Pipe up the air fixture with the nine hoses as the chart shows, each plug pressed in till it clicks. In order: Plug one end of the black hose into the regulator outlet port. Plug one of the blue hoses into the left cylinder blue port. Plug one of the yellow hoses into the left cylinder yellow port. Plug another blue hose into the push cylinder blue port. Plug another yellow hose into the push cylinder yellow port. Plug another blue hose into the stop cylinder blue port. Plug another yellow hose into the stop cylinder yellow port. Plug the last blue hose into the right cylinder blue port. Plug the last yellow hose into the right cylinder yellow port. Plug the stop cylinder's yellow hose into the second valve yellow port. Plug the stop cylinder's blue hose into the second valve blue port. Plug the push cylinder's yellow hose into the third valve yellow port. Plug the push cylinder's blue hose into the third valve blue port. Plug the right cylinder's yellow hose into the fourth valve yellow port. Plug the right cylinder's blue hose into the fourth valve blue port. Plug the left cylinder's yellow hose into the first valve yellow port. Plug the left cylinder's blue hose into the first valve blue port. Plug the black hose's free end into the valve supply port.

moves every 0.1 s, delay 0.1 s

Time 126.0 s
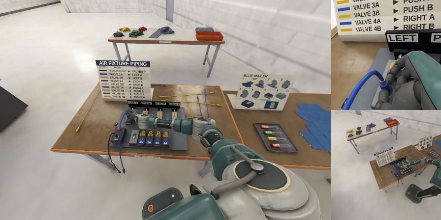C551 R430661362425566502503501600002t520534606i519559608m506543566r490540560l480537557e541609311 E477550

R500518496
R500519496
R500519497
hold
hold
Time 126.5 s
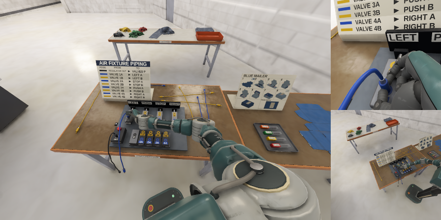C551 R430662363425566502503500600002t522534606i519559607m506543566r490540560l480537557e541610311 E477550

Rl500499500
R500515496t499517491i503484491
R500510496t500504498i501496498l500501500
R500507497t500499500i500501500l500501500
R500505497t500498500
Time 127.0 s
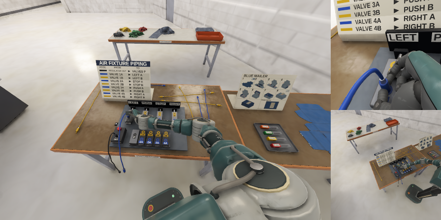C551 R430661362425566502503500600002t522534605i519559607m506543566r490540559l480537557e541610311 E477550

Rt500497501i500502501l501500500
R501504497t500497500i500503500
R503503497t499493500i499509500m500500502r500500502l501501501
R509501497t497494501i498510500m500500503r500500503l500501501
R517495497t497497501i498508501m501500504r500500504
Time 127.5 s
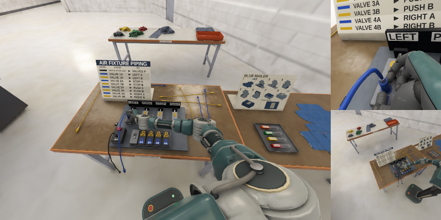C551 R431661361426567502503501600011t521527606i519565607m506543567r490540560l480537557e543610310 E477550

R526481498t497500500i498505501m500501507r500500504l500501501
R530468499500501499500t498500500i499501500l500501501e534478510
R529460499500501497500i500498500m500500503r500500502l500501501
R526458498500500495500i500497500l500501501
R527460498500500493500r500500501
